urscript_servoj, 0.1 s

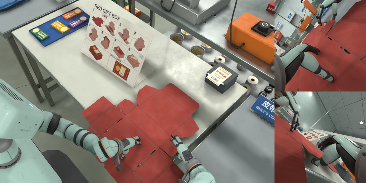R joints 34 22 -1 57 133 -86 -69, 553 -159 835, 23 70 -67, 21 64 74, 41, tips 13 13 104, 18 66 105, 4 66 105. L joints 37 9 -61 104 26 -116 107, 410 -40 815, 14 3 -99, -99 1 -14, 81, tips 12 11 103, 18 -89 104, 3 -90 106. Torso joints 255. Base. Camera 87 -444 1870, 42 46 -78, 73 -68 -1
servoj([0.5884, 0.3797, -0.0207, 0.9973, 2.3186, -1.5035, -1.1976]) # right
rq_move(127) # right
set_thumb([0.013, 0.013, 0.104]) # right
set_index([0.018, 0.066, 0.105]) # right
set_middle([0.004, 0.066, 0.105]) # right
servoj([0.6408, 0.1569, -1.0627, 1.8227, 0.4527, -2.0307, 1.8685]) # left
rq_move(0) # left
set_thumb([0.012, 0.011, 0.103]) # left
set_index([0.018, -0.089, 0.104]) # left
set_middle([0.003, -0.090, 0.106]) # left
set_torso([0.255])
set_base([0.000, 0.000, 0.0000])

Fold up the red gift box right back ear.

servoj([0.5986, 0.3914, -0.0363, 1.0127, 2.3099, -1.5074, -1.1675]) # right
rq_move(128) # right
set_middle([0.004, 0.065, 0.105]) # right
servoj([0.6409, 0.1286, -0.9869, 1.7759, 0.5678, -2.0466, 1.8112]) # left
set_thumb([0.013, 0.010, 0.103]) # left
set_base([0.000, 0.000, -0.0001])
